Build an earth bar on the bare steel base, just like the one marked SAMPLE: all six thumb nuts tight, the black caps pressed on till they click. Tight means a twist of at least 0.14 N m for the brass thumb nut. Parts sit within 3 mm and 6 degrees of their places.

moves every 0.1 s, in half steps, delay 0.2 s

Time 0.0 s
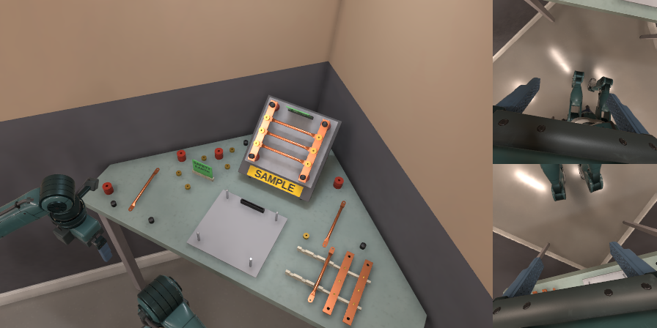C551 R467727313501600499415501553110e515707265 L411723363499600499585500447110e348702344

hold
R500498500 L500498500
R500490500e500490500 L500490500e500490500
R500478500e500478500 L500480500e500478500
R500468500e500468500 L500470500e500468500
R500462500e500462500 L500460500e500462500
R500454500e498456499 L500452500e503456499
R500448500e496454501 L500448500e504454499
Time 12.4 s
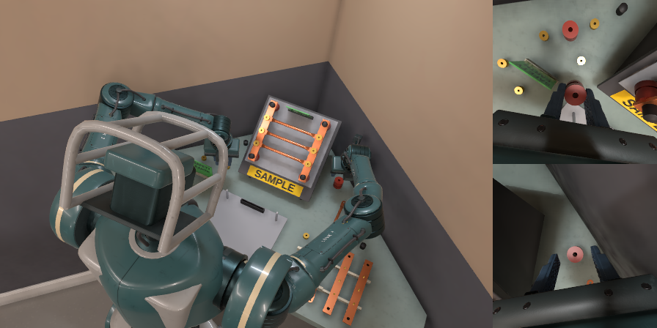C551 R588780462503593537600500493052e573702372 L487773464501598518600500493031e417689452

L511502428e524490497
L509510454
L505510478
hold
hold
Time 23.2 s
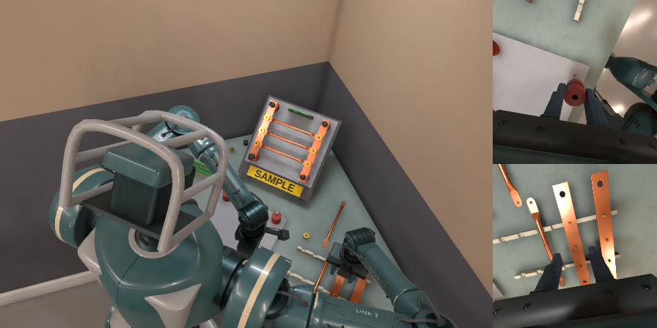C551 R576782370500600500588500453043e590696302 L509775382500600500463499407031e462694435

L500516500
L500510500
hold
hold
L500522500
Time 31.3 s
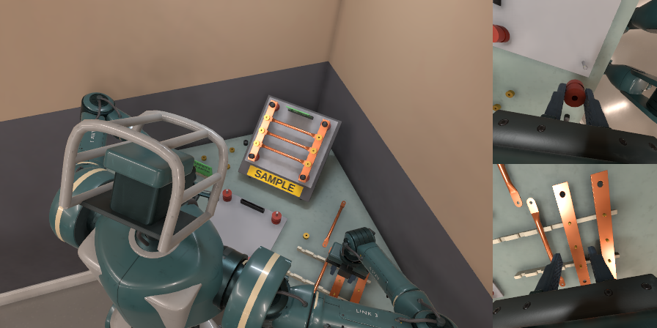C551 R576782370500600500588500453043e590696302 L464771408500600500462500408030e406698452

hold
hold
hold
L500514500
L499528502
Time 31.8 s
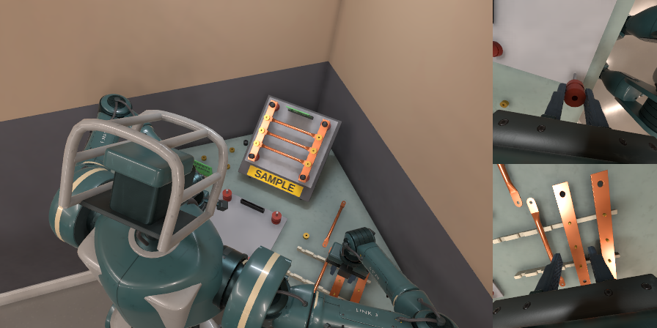C551 R576782370500600500588500453043e590696302 L468772404500600500462500407030e414699452

L500528500
L500520500
L500518500
L498516499
L500510500
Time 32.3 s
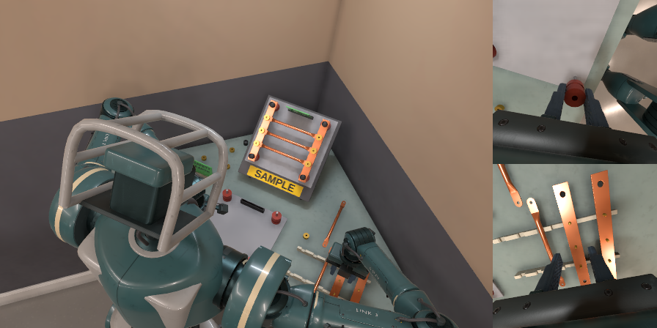C551 R576782370500600500588500453043e590696302 L468778404500600500462500407030e414703452

hold
L500500500
hold
R500502500 L500504500
R500516500 L500522500
R502530501 L500542500
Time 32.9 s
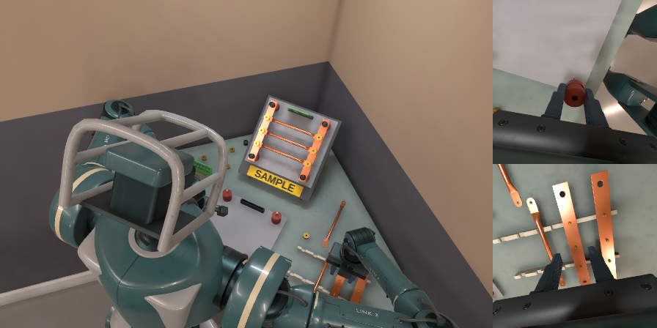C551 R576782370500600500588500453043e590696302 L468780404500600500462500407030e414704452

R503538499500498500500 L500548500
R503538499 L500542500500500500516
R501534498 L500524500
R500526500500500500460 L498508499
R500514500500500500460
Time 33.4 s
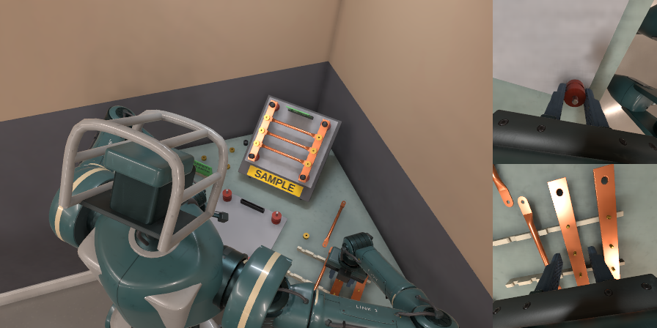C551 R576790370500600500589500454043e591697306 L468789404500600500462500407034e415710451

R500506500500500500460
R500502500500500500466
R500500500
hold
R500496500
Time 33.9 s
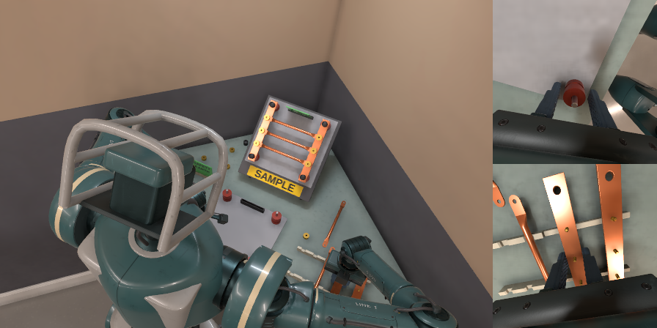C551 R576794370500600500589500454025e591698307 L468790404500600500462500407046e415711451

R497478501
R492458506 L500496500
R468446519 L500480500
R444442536 L497462503500496500480e492474506
R425452549 L476456522500480500500e460462506
R414468556 L450460543500464500500
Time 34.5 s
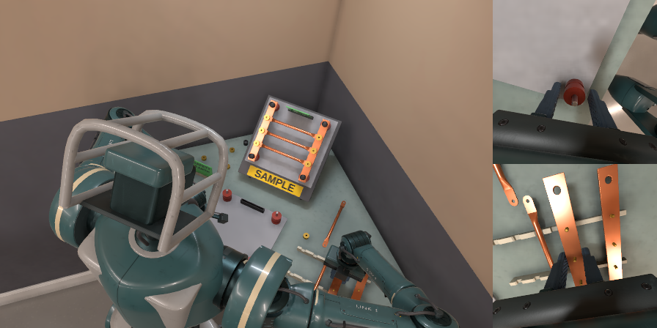C551 R573786371500600500589500454024e591697306 L468789404500600500462500407046e415710451

R408480556 L430474559500450500500
R408486556 L419488566500438500500
R407490558 L416498571500428500500
R407492558 L415502573500420500500
R410494557e468502612 L414506571500416500500
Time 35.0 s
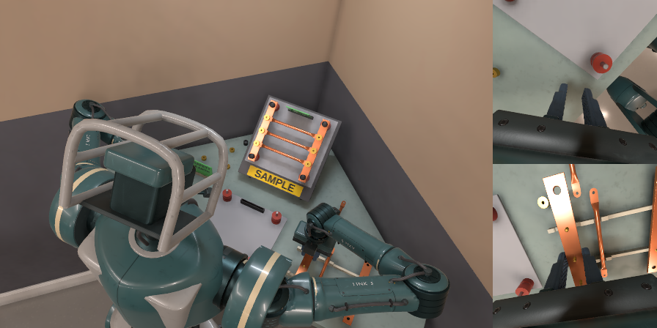C551 R551778386500600500589500454024e592696329 L455780416500600500498500400026e391702449

R410496557e458502610 L414508571500416500500
R409496559e451504604 L416508571500420500500
R409496559499500502500 L416510571500426500500
R409496559 L419512568500436500500
R409496559 L425516562500448500500
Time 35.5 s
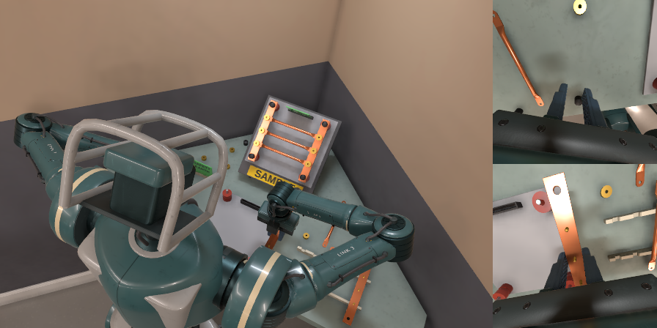C551 R526777402501600500589500453024e583697359 L432781435500600500567500426026e362700432

R409496559 L445518545500464500500
R410496557 L465518529501478503500
R410498557 L485510514501488503500
R410500557
R414502556 L500500500
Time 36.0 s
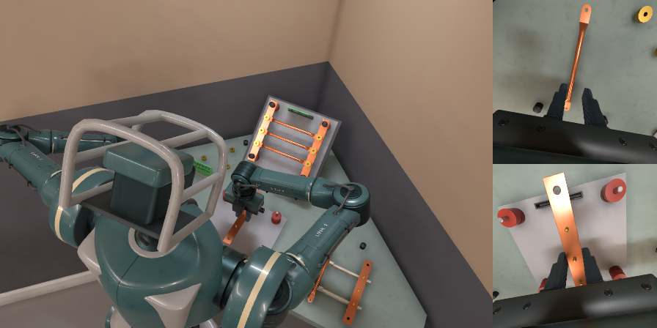C551 R501776417500600500589500453024e564701381 L415786449500600500592500461026e352699423

R423504550
R441510538502502501500
R462512526
R485508514
hold
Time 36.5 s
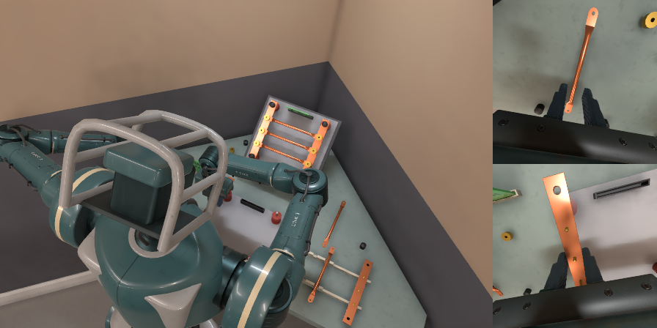C551 R479778431500600500588500453024e543705393 L415786450500600500593500463026e353699423

hold
R501498498
hold
R501500496
R503500490e502494501
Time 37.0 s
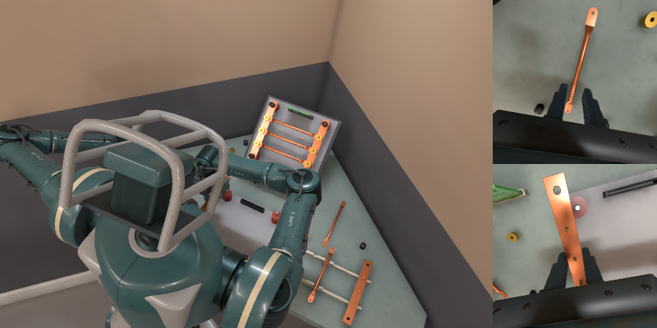C551 R477779432500600500588500453024e540706394 L415786449500600500593500463026e353699423

R502500488e504494499
R502498488e507496498
R504500489e507496498
R504500489500498500500
R502500488
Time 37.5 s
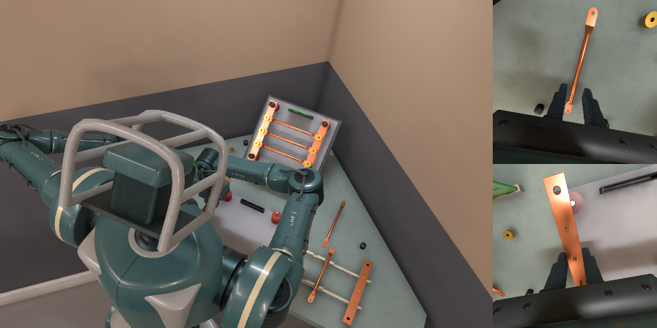C551 R478779430500600500588500453024e541705393 L415786449500600500593500463026e353699423

R502500488
R501500490
R501500490
R503502490
R504502489
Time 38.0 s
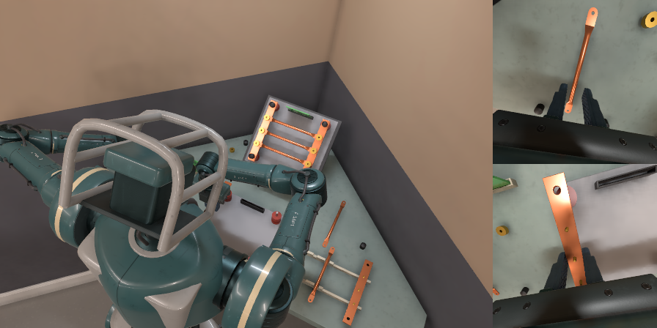C551 R478780427500600500588500453024e543704393 L415786449500600500593500463026e353699423

R501504490
R500506494
R499508497
R501510498
R501510498
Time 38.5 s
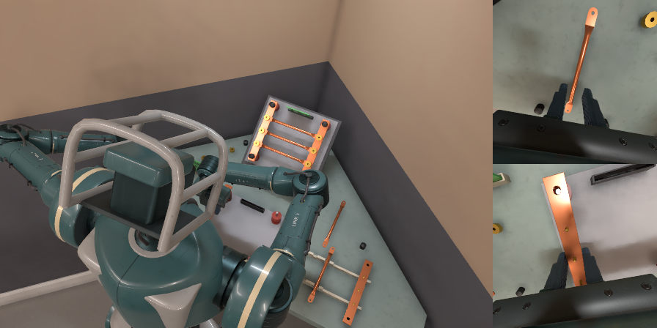C551 R479781425500600500588500453024e544705392 L415786449500600500593500463026e353699423

R500510500
R500510500
R500510500
R500510500
R500510500
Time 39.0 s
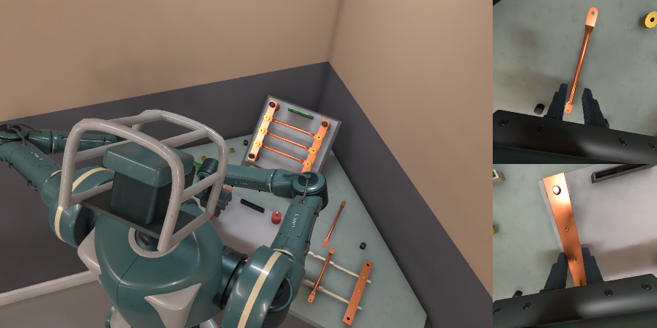C551 R479784424500600500589500453024e544706392 L415786449500600500593500463026e353699423

R500508500
hold
hold
hold
R500500500500500500515
hold
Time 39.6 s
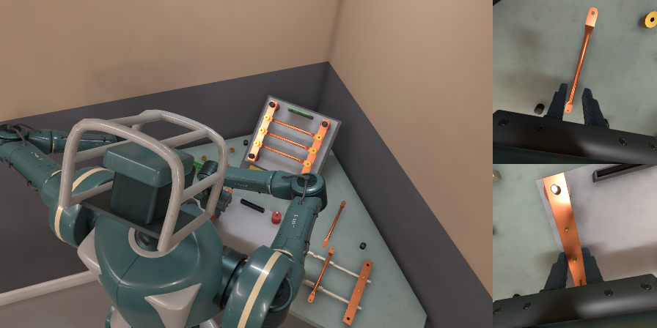C551 R479786425500600501588500453024e544708392 L415786449500600500593500463026e353699423

hold
hold
R501490498
R503470499
R518456491500500500504
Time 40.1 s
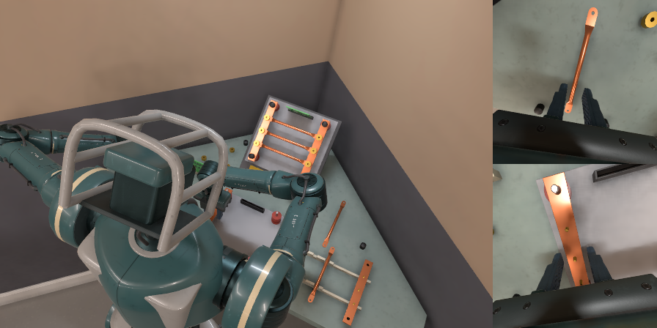C551 R479786425500600501588501453039e544708392 L415786449500600500593500463026e353699423

R544452474
R572458460
R585470452
R591482448
R593492446
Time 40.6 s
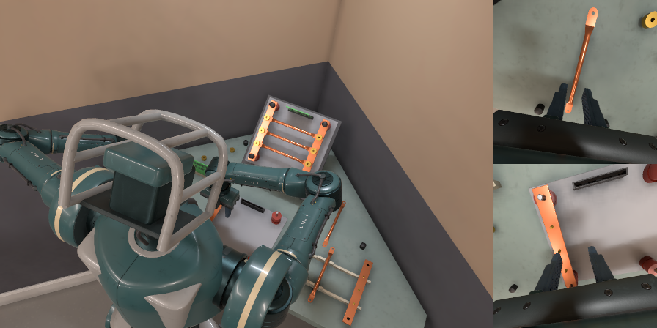C551 R488776420500600501588501453043e554701388 L415786449500600500593500463026e353699423

R595496447
R595498447e572482421
R593498446e566482414
R593500446e560488406
R595500447e554488398
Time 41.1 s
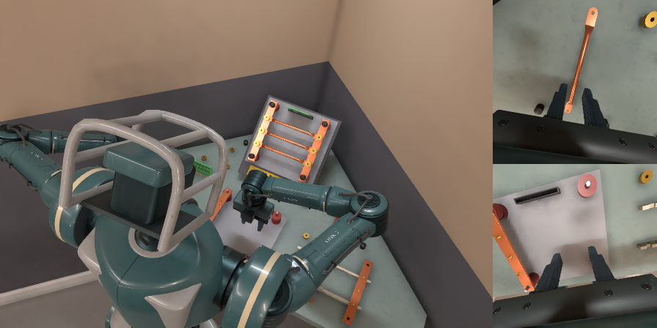C551 R513773406500600501588501453043e576696369 L415786449500600500593500463026e353699423

R595502447
R593502446
R593500448
R595500449
R595502447
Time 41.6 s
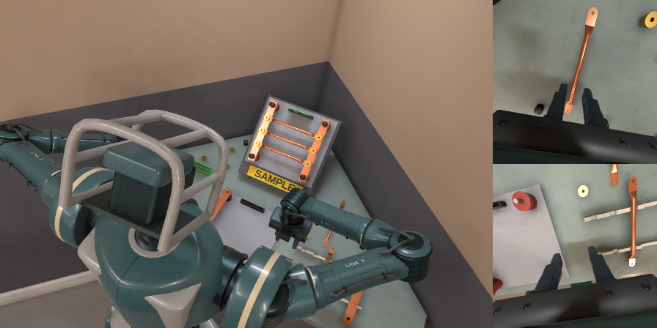C551 R538774391499600501588501453043e590694341 L415786449500600500593500463026e353699423

R595502447
R595502447
R593506448
R593510448
R590516449
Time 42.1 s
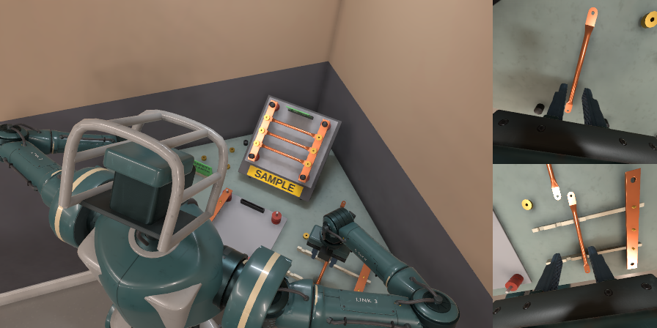C551 R564774377499600500588501453043e592695310 L415786449500600500593500463026e353699423

R584524454
R567528463
R541530478
R520526490
hold
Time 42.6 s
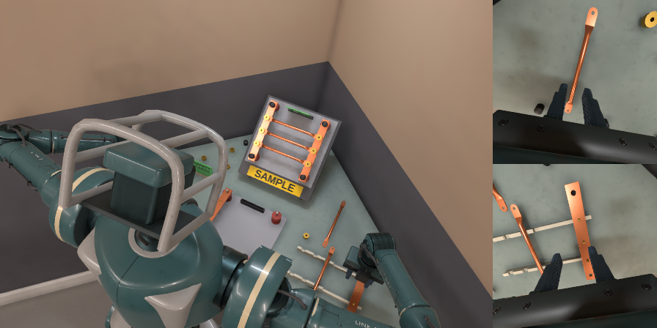C551 R587779364499600500588501453043e587697293 L415786449500600500593500463026e353699423

R502502501501502498500
hold
hold
R498516499
R498532499
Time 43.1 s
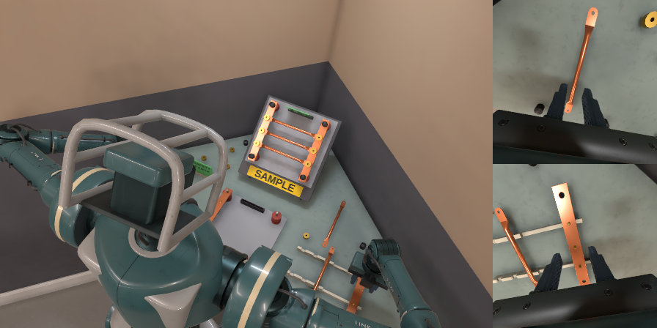C551 R589782363500600500588500453043e587697293 L415786449500600500593500463026e353699423

R500540500
R502538501
R500534500
R498528499
R500516500
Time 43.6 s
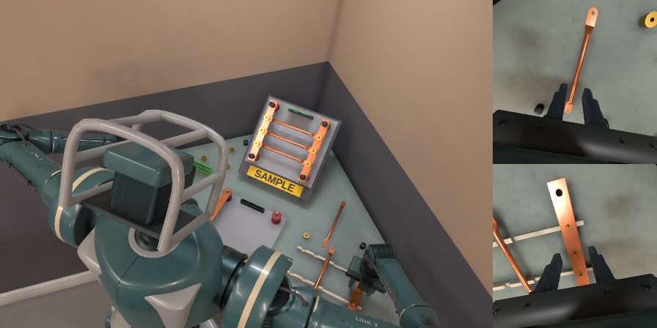C551 R589790363500600500588500453043e588698296 L415786449500600500593500463026e353699423

hold
hold
R500500500500498500460
R500500500500498500460e503494505
R500500500500500500460
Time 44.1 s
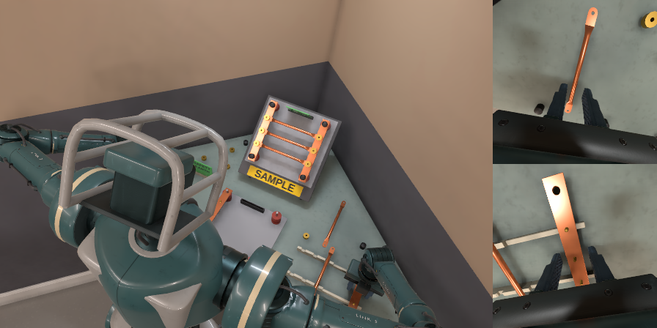C551 R589794363500600500588500453043e589699298 L415786449500600500593500463026e353699423

R500500500500500500467
hold
hold
R500498500
R495480503
R487460508
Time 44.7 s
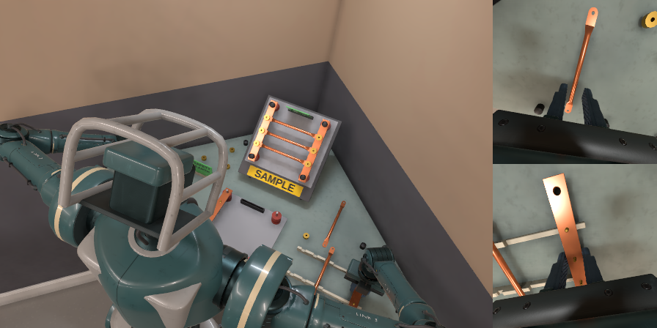C551 R589793363500600500589500454025e589698299 L415786449500600500593500463026e353698423

R462452527
R434456546
R419466556
R414476558e518492575
R411480561e514488591
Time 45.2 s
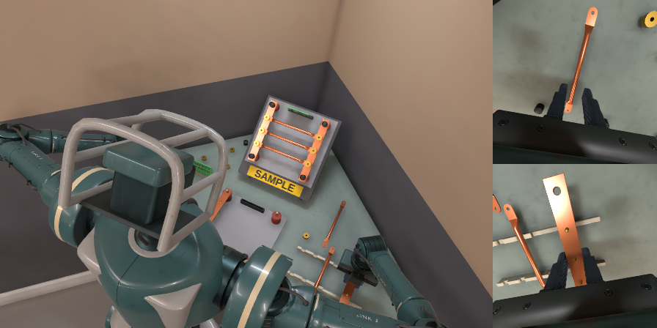C551 R581785368500600500588500453024e589697300 L415786449500600500593500463026e353698423

R411482561e508490597
R409486561
R409488559
R409488559
R409488561500502500500e479500611
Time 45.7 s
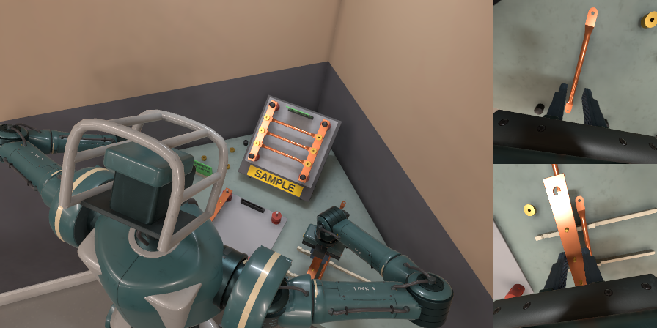C551 R557780384501600500588499453024e592695324 L415786449500600500593500463026e353699423

R408490563e467496613
R411492561
R414494558
R420500552
R440504541
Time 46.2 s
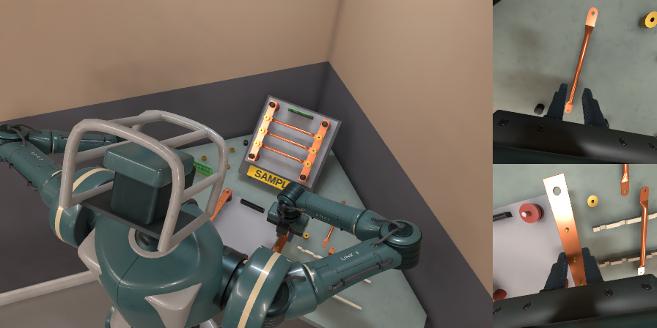C551 R533777401501600500588499453024e585696354 L415786449500600500593501463026e353699423

R462508526
R483506513
hold
hold
hold
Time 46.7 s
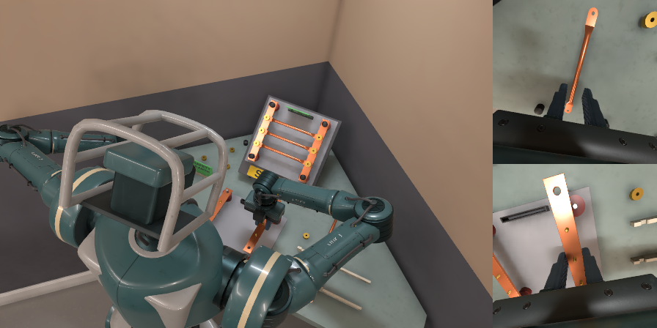C551 R519779410501600500588499453024e576699368 L415786449500600500593500463026e353699423

hold
R501498498
R502500494
R501500490
R502500488
R502500488
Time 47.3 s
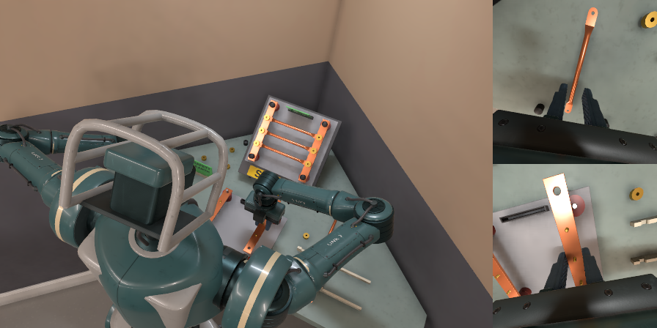C551 R519779409501600500588500453024e577699368 L415786449500600500593500463026e353699423

R502500488
R501500490
R501500490500498500500
R502502488
R504504489
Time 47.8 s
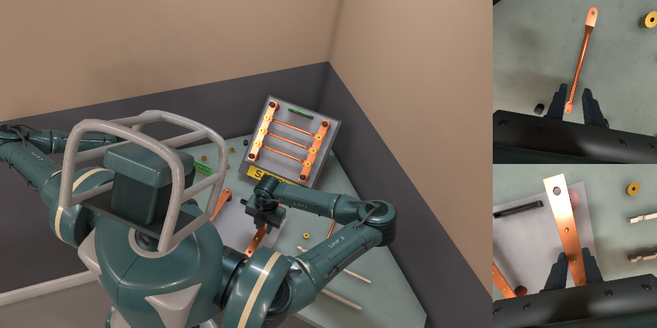C551 R520779406501600500588500453024e578699366 L415786449500600500593500463026e352699423

R503504490
R501502490
R501504490
R502506494e500496500
R501510498
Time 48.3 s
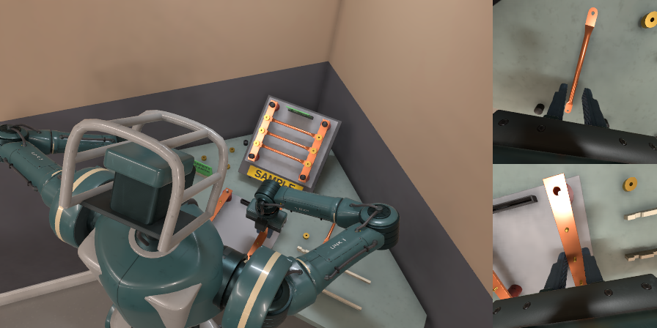C551 R520780403501600500589500453024e579699364 L415786449500600500593500463026e353699423

R500510500
R500510500
R500510500
R500510500
R500510500
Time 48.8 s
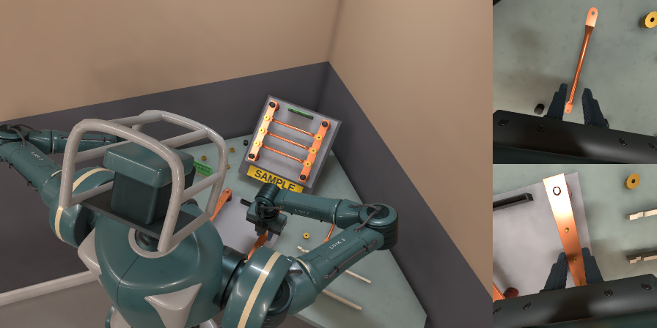C551 R520783403501600500588500453024e579700364 L415786449500600500593500463026e353699423

R500510500
R500510500
R500506500
hold
hold
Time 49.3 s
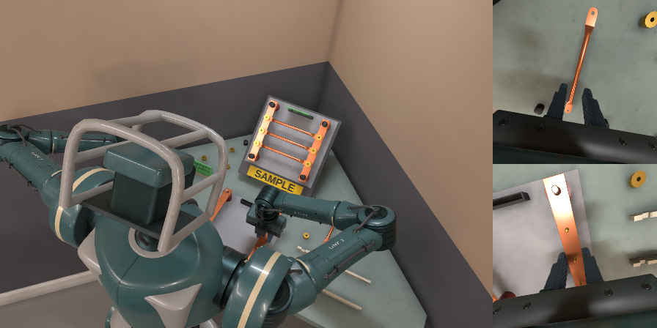C551 R520786403501600500589500454024e579702365 L415786449500600500593500463026e353699423

R500500500500500500515 L500520500
L501538498
L501542498
L500534500501500498474
L500520500
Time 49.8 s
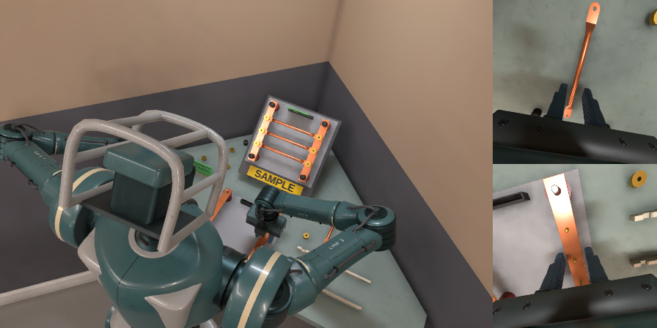C551 R520786403501600500589500454038e579702365 L415791449499600500593501463026e354700424

hold
L500502500
hold
hold
R500498500 L500498500
R502482501 L503478499500506500500
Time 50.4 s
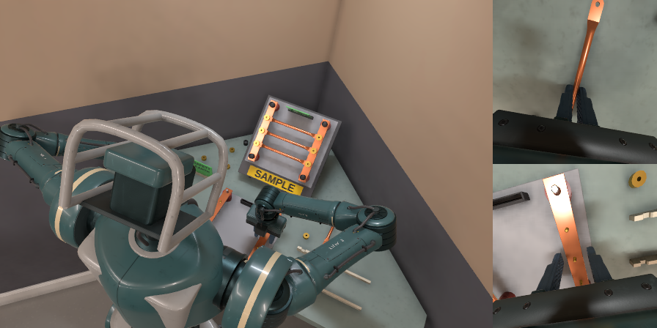C551 R520786403501600501589500454039e579702365 L415795449500600500593500463008e355701426

R510462503500500500486 L510456495500512500500
R537458514 L539444483500524500500e507486511
R567464526 L570444472500538500500
R587478535 L590454464499548502500
R597488538 L600468459499556502500
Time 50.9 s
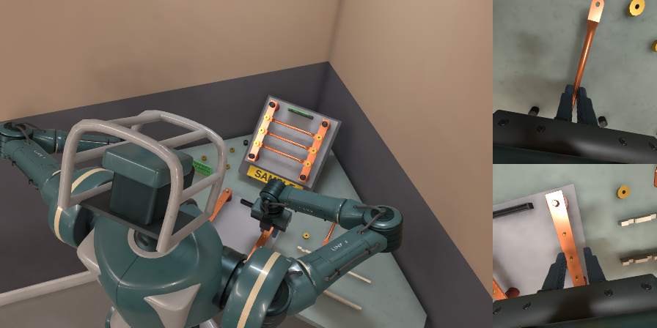C551 R526779405501600501589500454026e581698362 L420786447501600500587500451008e355699425

R599496539 L604478458500564500500
R599500539e511494478 L604482458498568499500e594496566
R599502539e506496487 L603488456498572499500e604494561
R599504539 L605490456500574500500
R599510539 L605492454500574500500
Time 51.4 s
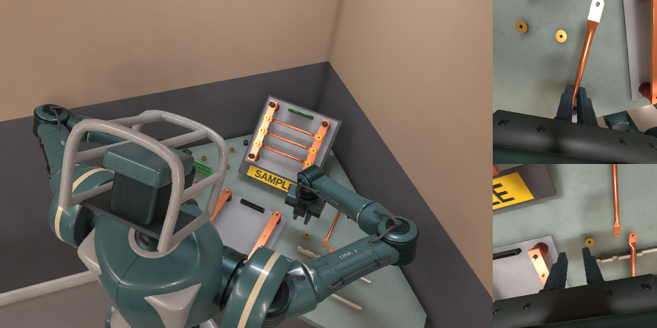C551 R552777415500600500589500454025e585696353 L447778436500600500546500411008e374699442

R598514536 L605494456500570500500
R589522536 L605494456501566498500
R579530530 L605494456499560497500e623498509
R554534522 L600498457499550497500
R528532511 L593502461501542498500
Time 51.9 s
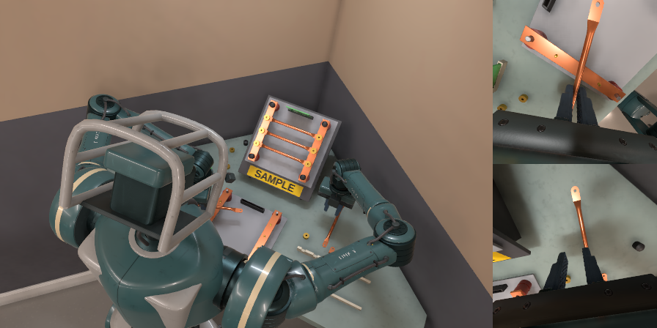C551 R577781425500600500589500454025e585699354 L475776424499600500482500402008e406699452

R510520503 L569508470500532500500
R501506503 L544510481500520500500
R497500501500502500500 L521508492
L507504498501502498500
L500500500
